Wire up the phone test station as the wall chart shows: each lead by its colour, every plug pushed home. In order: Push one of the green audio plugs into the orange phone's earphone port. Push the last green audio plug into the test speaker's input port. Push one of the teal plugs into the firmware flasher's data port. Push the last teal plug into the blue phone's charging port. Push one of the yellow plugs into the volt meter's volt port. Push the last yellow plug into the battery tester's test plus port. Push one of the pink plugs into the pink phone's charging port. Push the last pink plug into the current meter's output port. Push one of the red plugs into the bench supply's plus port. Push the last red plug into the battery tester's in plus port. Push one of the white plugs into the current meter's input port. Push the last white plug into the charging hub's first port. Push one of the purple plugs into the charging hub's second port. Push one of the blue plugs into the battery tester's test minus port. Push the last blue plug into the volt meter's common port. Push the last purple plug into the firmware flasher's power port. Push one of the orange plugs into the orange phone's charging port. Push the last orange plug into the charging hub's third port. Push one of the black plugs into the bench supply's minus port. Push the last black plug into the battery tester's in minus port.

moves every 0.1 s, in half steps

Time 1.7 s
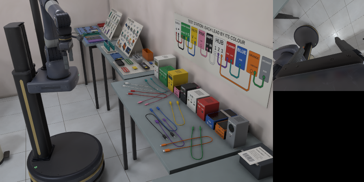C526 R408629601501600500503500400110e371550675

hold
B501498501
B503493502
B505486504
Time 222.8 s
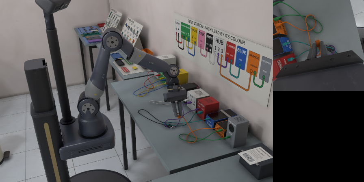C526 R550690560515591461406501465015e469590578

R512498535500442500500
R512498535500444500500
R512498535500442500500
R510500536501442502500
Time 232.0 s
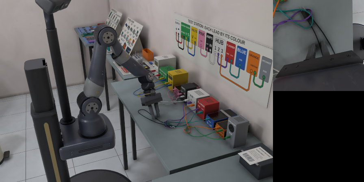C526 R522707586521591464413501451022e461587586

R498468497
R502454499
R500450500
R499456498
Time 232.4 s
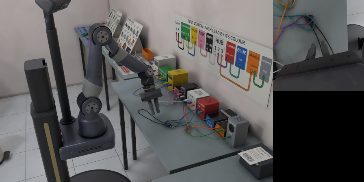C526 R522699586521591465413501451022e454585584

R499470498
R501482497
R500492500
R500498500
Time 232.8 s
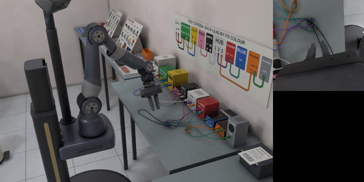C526 R522694586521591465413501451022e451584582

hold
hold
hold
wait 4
R499510498504500502503
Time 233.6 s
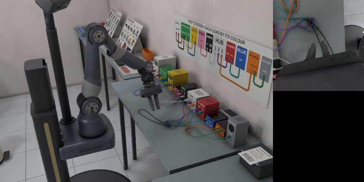C526 R522694586521591465413501451022e451584582

R498520501508500505500
R498526501514500508500
R497528502520500509500
R497532499517500509503
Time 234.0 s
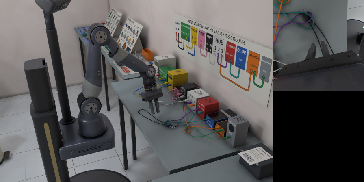C526 R521700586515596475413501451023e454585582

R497534499514500508503
R498534501
R498530501
R500522500
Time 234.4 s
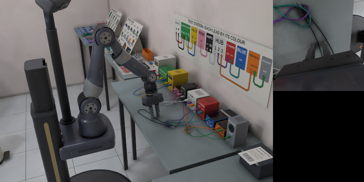C526 R521708586512597479413501451025e460586583

R500512500
R499506498
R499506498500500500475
hold
hold
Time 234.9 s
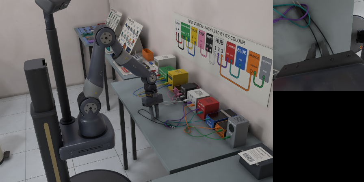C526 R521708586512597479413500451017e460587583

R503506501
hold
hold
R503506501502500499500
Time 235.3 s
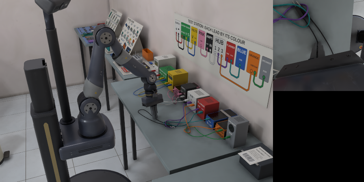C526 R521708586512597479413500451002e460587583

hold
hold
R500502507
R497496514
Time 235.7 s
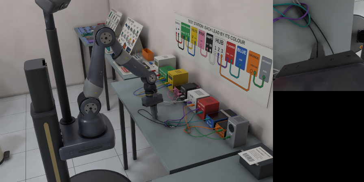C526 R521708587512597480413501451002e460587583

R489488528
R481480539
R477482547
R476490549
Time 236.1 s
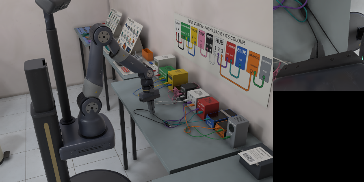C526 R517704596512597480413501451002e456586584

R474496550
R474498553
R474500553
R475500552
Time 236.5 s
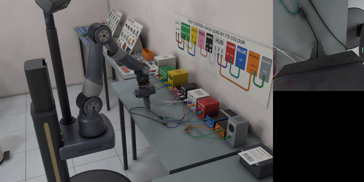C526 R511704608512597479413501451002e454586588

R475500552
R475500552
R475504552
R476508549
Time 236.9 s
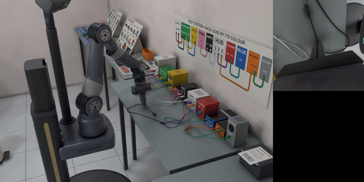C526 R506705620512597479413501451002e454586592

R478510546
R483512538
R488510526
R492506514500500500522
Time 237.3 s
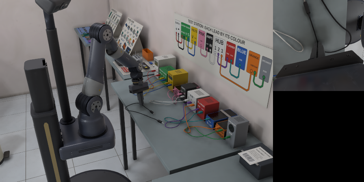C526 R502707627512597479413500451003e455588597

hold
R498500501
hold
R500496500
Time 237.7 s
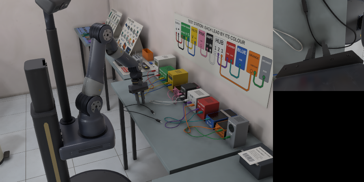C526 R502707628512597479413500451024e455588598

R501484497499498498500
R502466496498496497500
R508442486493490497500
R519430473490486495500
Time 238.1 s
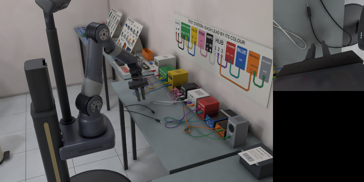C526 R503698626515596477416501446024e451586594

R537454445488484491500
R553488424485482490500
R553506422488484491500
R548510432490486492500
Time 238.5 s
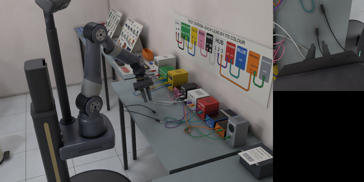C526 R514695611525592471423501436024e449584588

R533508450492490495500
R519506470495496496500
R510504485
hold
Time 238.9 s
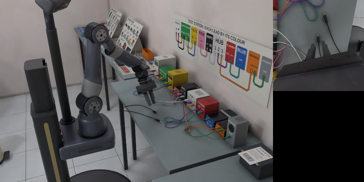C526 R518696605528591469425501434024e450585587

hold
hold
hold
hold
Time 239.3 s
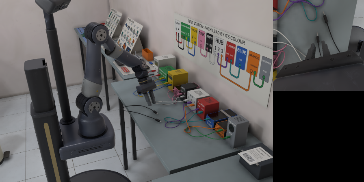C526 R518696605528591469425501434024e451585587

hold
R506510494500504500500
R510520489500510500500
R515528486501516502500
